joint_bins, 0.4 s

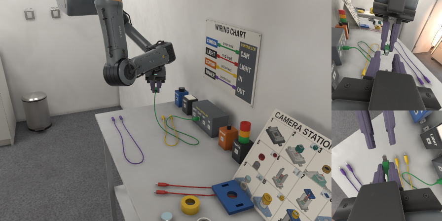R joints -6 17 -26 112 -74 -66 41, 291 -61 156, 12 28 -95, 91 -41 0, 13. L joints 41 23 -91 57 -46 60 0, 317 -3 156, -41 -91 -10, -91 41 0, 30. Torso joints 694. Base. Camera -268 -1335 685, 39 82 -42, 90 -44 -1

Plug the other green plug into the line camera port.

128 128 128 128 128 128 128 0 126 125 129 127 129 128 128 81 128 128 128 128
